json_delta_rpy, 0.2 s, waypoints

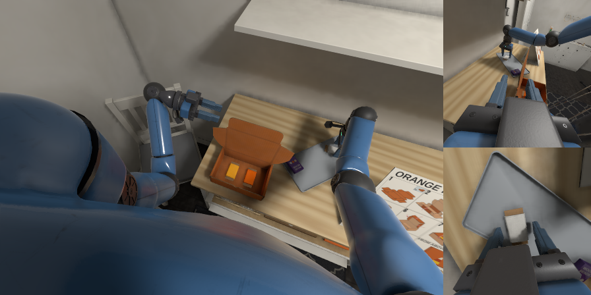R 670 -333 37, -1 -14 -99, -100 2 0, 65. L 474 196 274, 19 -95 -24, -98 -20 2, 40. Base. Camera 91 25 767, 45 18 -87, 37 -93 0

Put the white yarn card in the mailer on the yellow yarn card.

{"right": {"position": {"x": -0.2, "y": 0.0, "z": -15.0}, "rotation": {"roll": 0.2, "pitch": -0.5, "yaw": 0.3}, "grip": 0.42}, "base": {"forward": 0.0, "left": -0.1, "turn_left": 0.0}}
